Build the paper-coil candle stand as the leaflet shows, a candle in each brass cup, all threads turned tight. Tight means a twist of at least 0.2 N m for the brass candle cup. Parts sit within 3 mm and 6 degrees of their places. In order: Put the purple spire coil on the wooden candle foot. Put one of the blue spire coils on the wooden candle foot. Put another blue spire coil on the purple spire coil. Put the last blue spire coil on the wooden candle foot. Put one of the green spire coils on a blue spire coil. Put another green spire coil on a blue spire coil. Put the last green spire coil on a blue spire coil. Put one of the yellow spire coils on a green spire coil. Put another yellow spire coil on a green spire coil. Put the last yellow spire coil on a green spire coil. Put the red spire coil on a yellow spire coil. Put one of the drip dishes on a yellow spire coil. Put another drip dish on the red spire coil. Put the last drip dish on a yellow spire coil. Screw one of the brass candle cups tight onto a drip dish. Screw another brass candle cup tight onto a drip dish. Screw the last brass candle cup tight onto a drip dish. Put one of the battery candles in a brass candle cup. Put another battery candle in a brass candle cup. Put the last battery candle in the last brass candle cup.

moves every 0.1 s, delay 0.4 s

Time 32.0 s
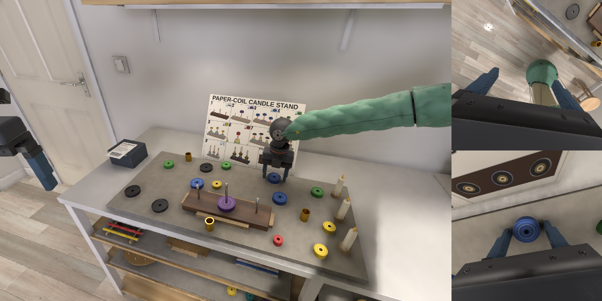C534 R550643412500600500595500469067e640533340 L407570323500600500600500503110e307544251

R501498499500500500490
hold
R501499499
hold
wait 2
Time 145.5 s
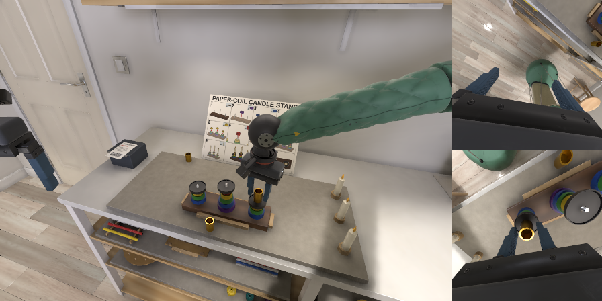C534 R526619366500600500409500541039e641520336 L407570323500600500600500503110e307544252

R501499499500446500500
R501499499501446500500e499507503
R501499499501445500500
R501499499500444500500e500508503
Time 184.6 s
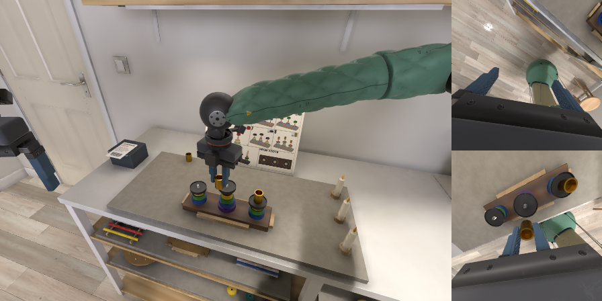C534 R498605368500600500587500451026e619522350 L407570323500600500600500503110e308543252

R500502498
hold
hold
R501500499
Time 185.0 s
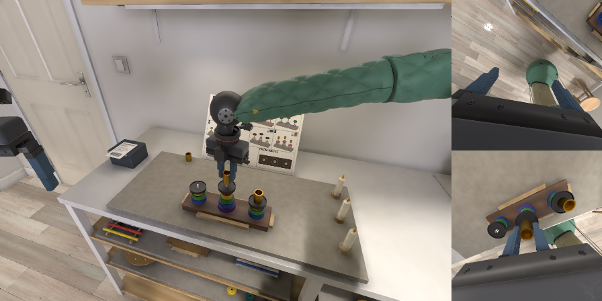C534 R502608373500600500587500451026e623524348 L407570323500600500600500503110e307544252

R501502500
R501502499
R501501499
R501502499
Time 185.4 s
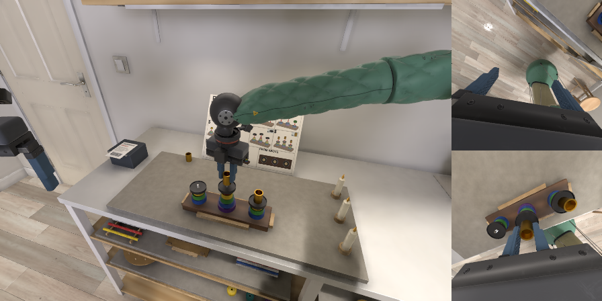C534 R503609373500600500587500451026e623525349 L407570323500600500600500503110e308544252

R501503499
R501503499
hold
hold
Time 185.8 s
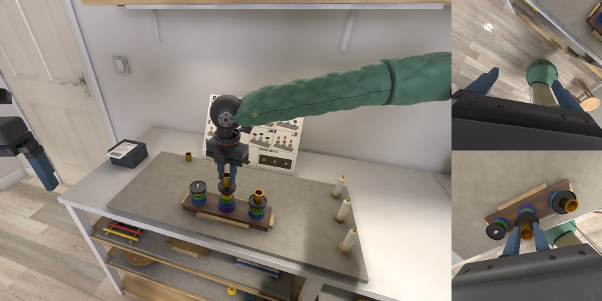C534 R502610373500600500587500451026e623525349 L407570323500600500600500503110e308544252

R501500499500523500500e495498502
R501500499500545500500
R501500499500553500500e494493501
R501500499500553500500
R501500499500555500500e493492501
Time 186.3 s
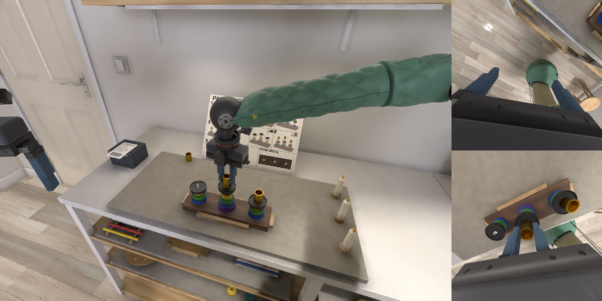C534 R502611373500600500587500451026e623526350 L407570323500600500600500503110e308544252

R501500499500554500500
R501500499500554500500e493491500
R501500499500554500500
R501500499500554500500e492490500
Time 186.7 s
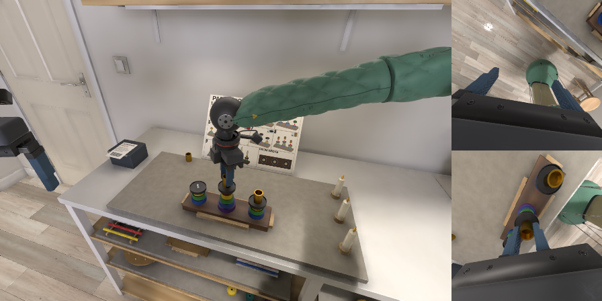C534 R502611373500600500540500408026e622522349 L407570323500600500600500503110e308544252

R501500499500554500500
R501500499500554500500e491490501
R501500499500555500500
R501500499500555500500e490488500
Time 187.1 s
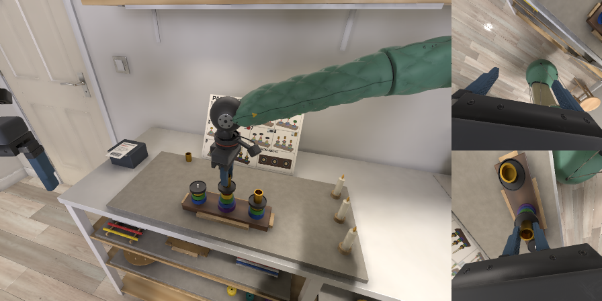C534 R502611373500600500452500412026e620517348 L407570323500600500600500503110e308544252

R501500499500554500500
R501500499500553500500e490488499
R501500499500554500500
R501500499500553500500e488487499
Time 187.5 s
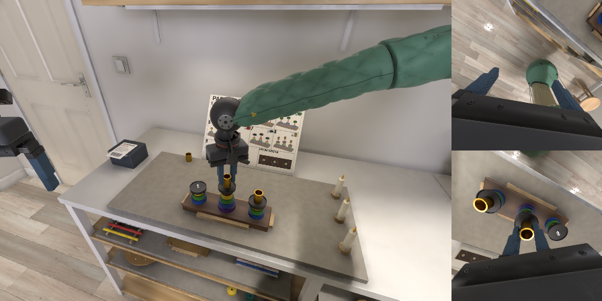C534 R502611373500600500403500475026e618512347 L407570323500600500600500503110e308544252

R501499499500554501500
R501499499500554501500e486484498
R501499499500550500500
R501499499500531500500
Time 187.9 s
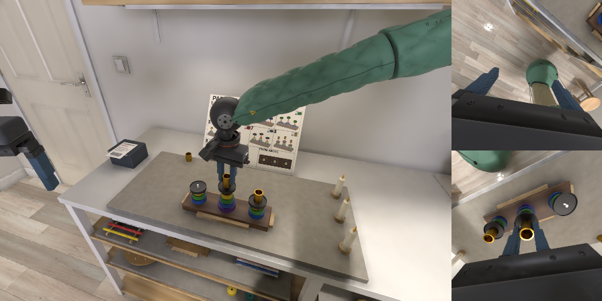C534 R502611373500600500415500553026e615505345 L407570323500600500600500503110e308543252

R501499499500511500500
hold
hold
R501500499500500500513
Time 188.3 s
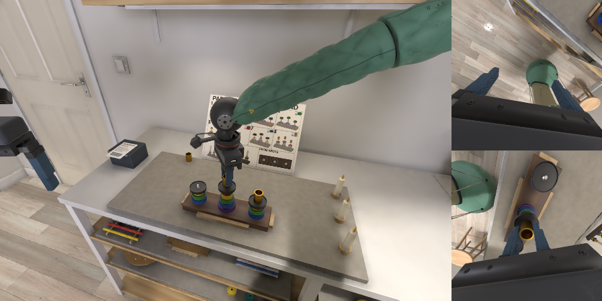C534 R502611373500600500479500598026e610497343 L407570323500600500600500503110e308544252

hold
hold
hold
R501498499500496500500
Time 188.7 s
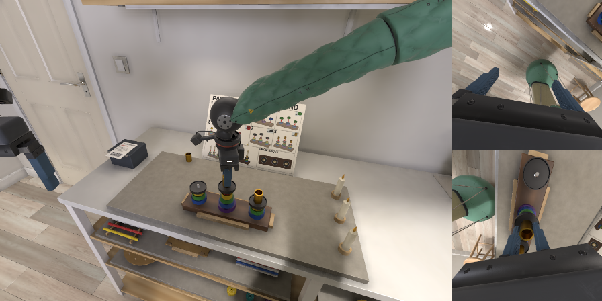C534 R502611373500600500489500599026e610496343 L407570323500600500600500503110e308543252

R501498499500477500500
R501499499500456500500
R502499499500446500500e508522508
R501499500500446501500
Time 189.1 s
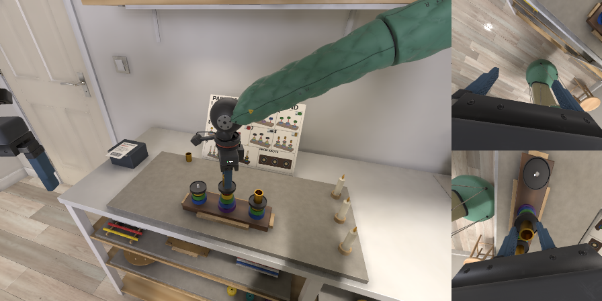C534 R502612373500600500488500599039e610496343 L407570323500600500600500503110e308543252

R501499499500446501500e505520507
R501499499500444500500
R501498499501445500500
R500499499501445500500e504518507
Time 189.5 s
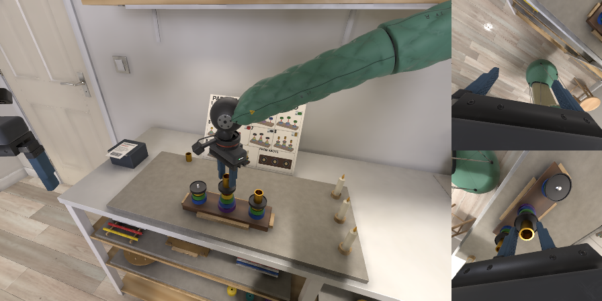C534 R503611373500600500431500572039e613502344 L407570323500600500600500503110e308543252

R501499499500445500500
R501499499500444500500e503517506
R501499499500444501500
R501499499500445501500e501516505
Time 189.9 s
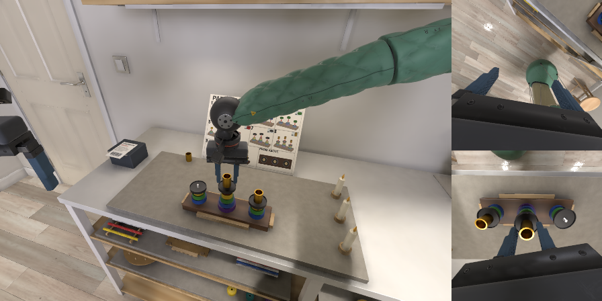C534 R503611373500600500400500497039e617509346 L407570323500600500600500503110e308543252

R501499499500445500500
R501498499501444500500e499514505
R501499499500444500500
R501499499500446500500e501512504
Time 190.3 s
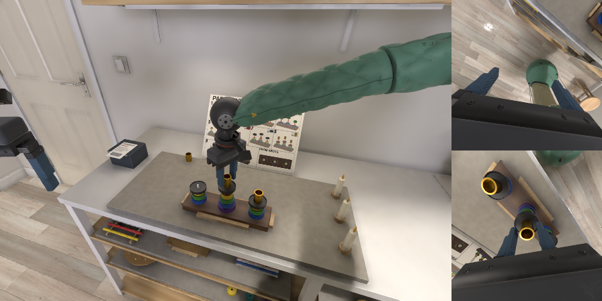C534 R502611373500600500428500431039e620516348 L407570323500600500600500503110e308544252

R501499499500445501500
R501499498500445500500e500513504
R501499499500446500500
R500498499500446500500e499511504
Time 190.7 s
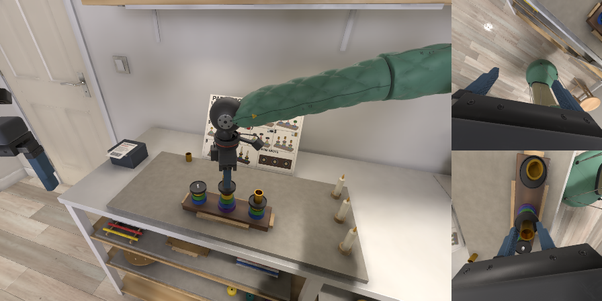C534 R502611373500600500513500401039e621521349 L407570323500600500600500503110e308544252

R501499499500446500500
R501499499500444500500e499511504
R501499499500445500500
R501499499500446500500e500509503
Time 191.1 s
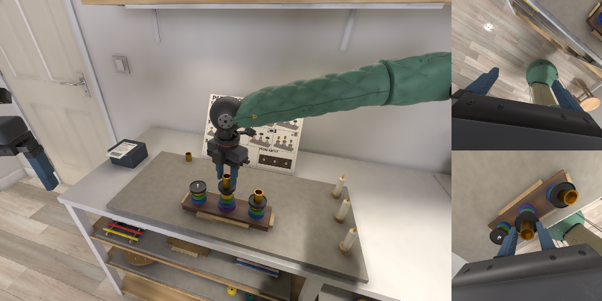C534 R502611373500600500582500443039e623525349 L407570323500600500600500503110e308543252

R501499499500446501500
R501498499501446501500e501510502
R501499499501445500500
R501499499500448500500e498508503
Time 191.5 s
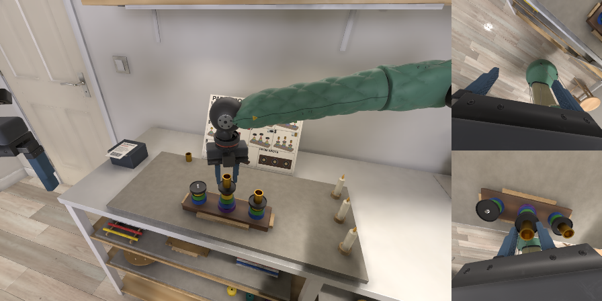C534 R502612373500600500597500524039e624529350 L407570323500600500600500503110e308544252

R501499499500468500500
hold
hold
R501499499500500500461
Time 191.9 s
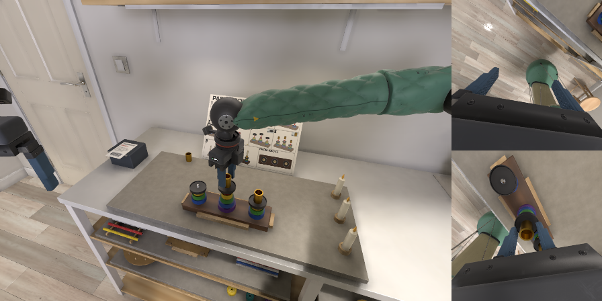C534 R502611373500600500548500587039e625533350 L407570323500600500600500503110e308544252

hold
hold
hold
hold
hold
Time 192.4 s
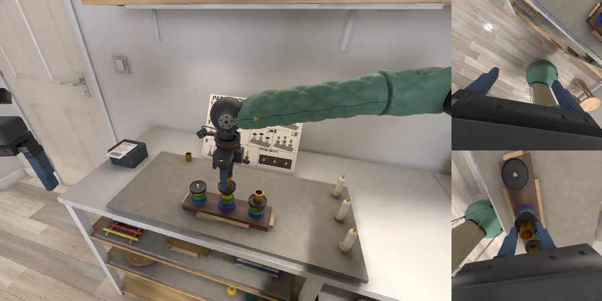C534 R502611373500600500531500595039e625533350 L407570323500600500600500503110e308544252

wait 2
R501498499500523500500
R501498499500547500500
R501498499500554500500e496493501
R501498499500554500500
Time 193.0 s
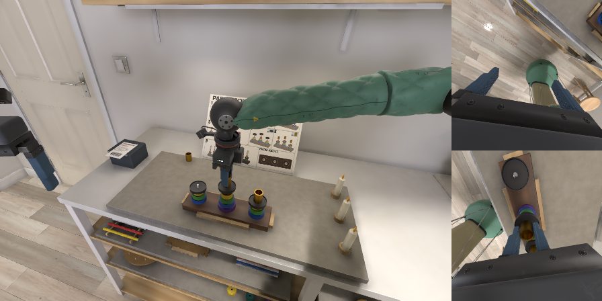C534 R502611373500600500531500595026e625533350 L407570323500600500600500503110e308543252

R501498499500554500500
R501498499500555500500e496494501
R501498499500554500500
R501498499500555500500e495493501
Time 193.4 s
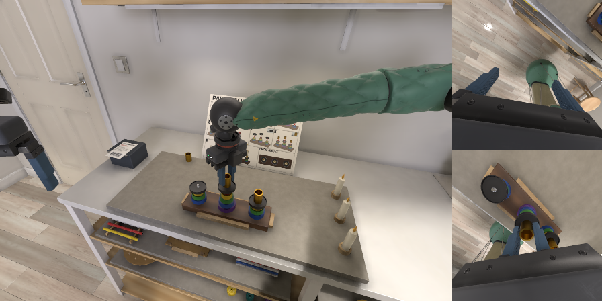C534 R502611373500600500583500556026e624532350 L407570323500600500600500503110e308544252

R501498499500554500500
R501498499500556500500e494492501
R501498499500555501500
R501498499500555500500e494492501
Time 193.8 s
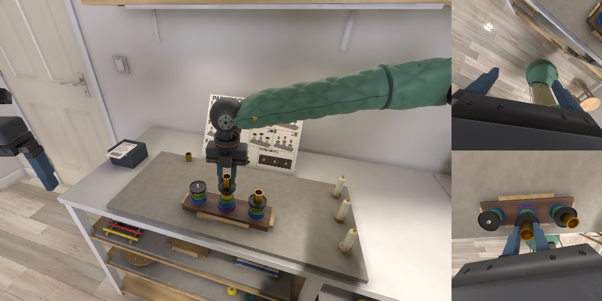C534 R502611373500600500597500477026e623528350 L407570323500600500600500503110e308544252

R501498499500556500500
R501498499500555501500e494491500
R501498499500555501500
R501498499500555500500e493491500
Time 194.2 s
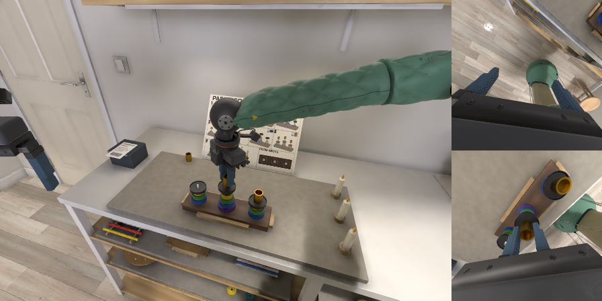C534 R502612373500600500548500412026e622524349 L407570323500600500600500503110e308544252

R501498499500555500500
R501498499500555500500e492490500
R501498499500555500500
R501498500500555500500e491488500
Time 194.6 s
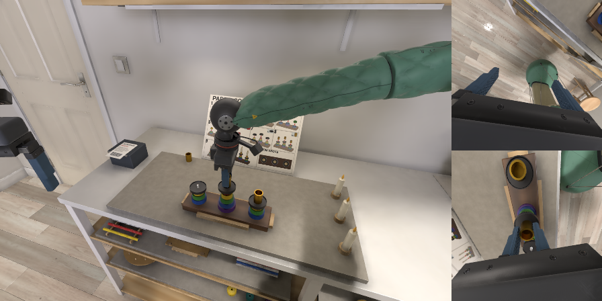C534 R502612373500600500467500406026e621520348 L407570323500600500600500503110e308544252

R501498500500555500500
R501498500500555500500e491488500
R501498499500555500500
R501498499500555500500e489487499
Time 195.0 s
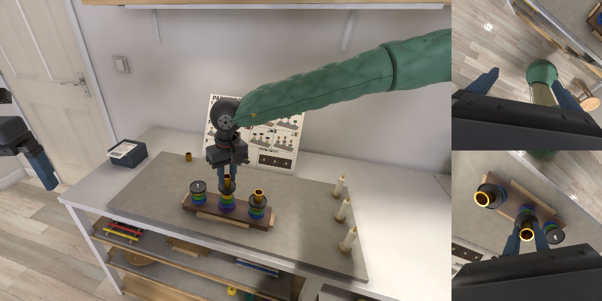C534 R502611373500600500408500462026e619514347 L407570323500600500600500503110e308543252

R501498499500555500500
R501498500500556500500e488485498
R501498500500555500500
R501498500500552500500
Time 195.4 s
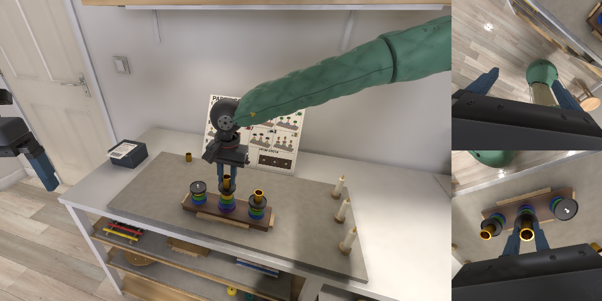C534 R502612373500600500406500533026e616508346 L407570323500600500600500503110e308544252

R501498499500532500500
R501498499500511500500
hold
hold
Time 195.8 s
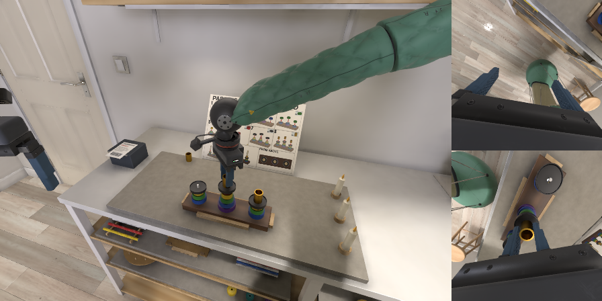C534 R502612373500600500470500595026e612500344 L407570323500600500600500503110e308543252

R502498499500500500513
hold
hold
R501499499
R501499499500496500500
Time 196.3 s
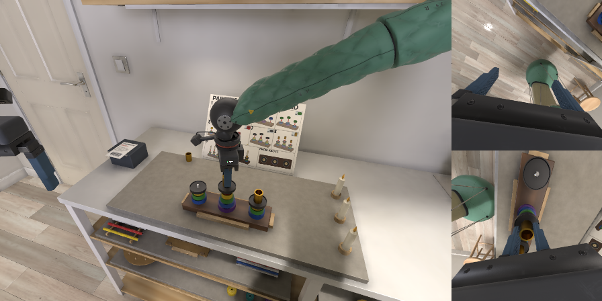C534 R502612373500600500489500599026e611498343 L407570323500600500600500503110e308543252

R501499499500477500500e500509505
R501499499500456500500
R501499499500448500500
R501499499500445501500e506521508
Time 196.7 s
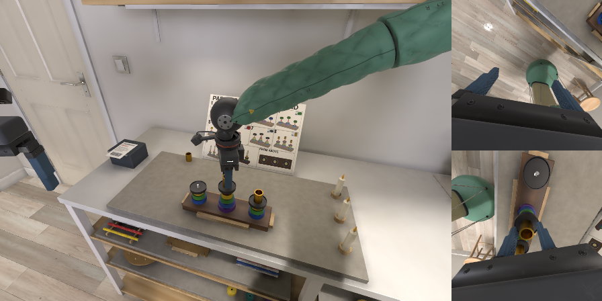C534 R503611373500600500489500599039e611498343 L407570323500600500600500503110e308543252

R501499499501445501500
R501499499501445500500
R500499499500446500500e503519507
R500499499500446500500
